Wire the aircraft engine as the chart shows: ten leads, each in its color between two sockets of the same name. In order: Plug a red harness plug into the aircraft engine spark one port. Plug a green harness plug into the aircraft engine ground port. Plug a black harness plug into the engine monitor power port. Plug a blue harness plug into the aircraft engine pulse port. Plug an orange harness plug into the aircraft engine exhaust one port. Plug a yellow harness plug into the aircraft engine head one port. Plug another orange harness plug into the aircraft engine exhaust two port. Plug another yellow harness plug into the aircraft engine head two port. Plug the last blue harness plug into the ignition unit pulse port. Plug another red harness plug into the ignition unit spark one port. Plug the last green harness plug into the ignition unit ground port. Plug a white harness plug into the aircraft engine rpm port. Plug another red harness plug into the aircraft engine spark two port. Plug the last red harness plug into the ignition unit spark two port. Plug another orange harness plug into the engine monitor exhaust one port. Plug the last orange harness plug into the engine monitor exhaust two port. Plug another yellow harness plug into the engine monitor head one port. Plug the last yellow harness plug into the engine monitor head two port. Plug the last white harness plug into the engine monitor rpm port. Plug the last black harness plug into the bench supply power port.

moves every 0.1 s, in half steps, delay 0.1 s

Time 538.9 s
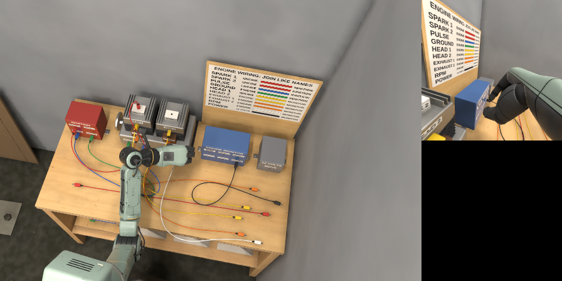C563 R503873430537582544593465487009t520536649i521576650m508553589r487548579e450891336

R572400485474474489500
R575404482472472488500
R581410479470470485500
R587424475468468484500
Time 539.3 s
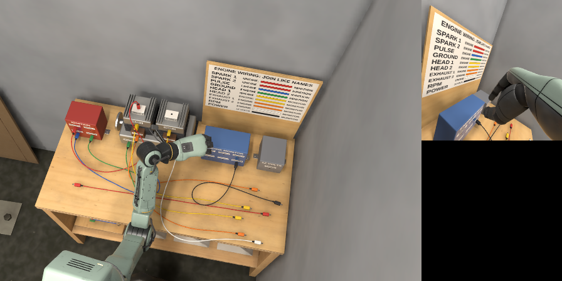C563 R520852426536587533589457516009t520536649i521576650m508553589r486548579e461883345

R592440470465466485500
R597472463461462483500
R600502456460460483500
R595532452463462484500
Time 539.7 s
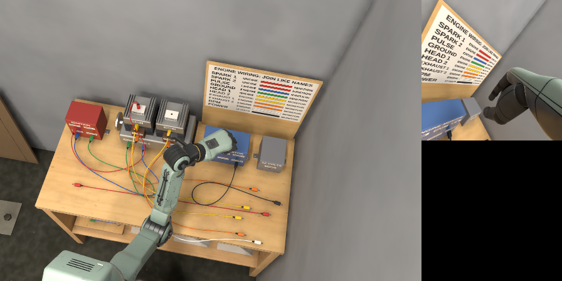C563 R542845417540590517573457553009t520536649i521576650m508553589r487548579e478878346

R585558450467466486500
R577578448470468485500
R568588449471470487500
R561594450474474489500
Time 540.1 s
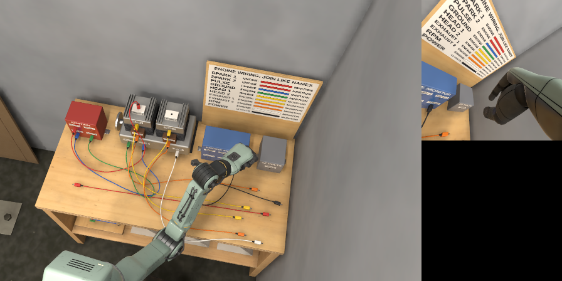C563 R560860405547588506552467579009t520536649i521576650m508553589r486548579e486884333

R556598450476476490500
R552600451478478490500
R549602452480480491500
R547602453480480491500
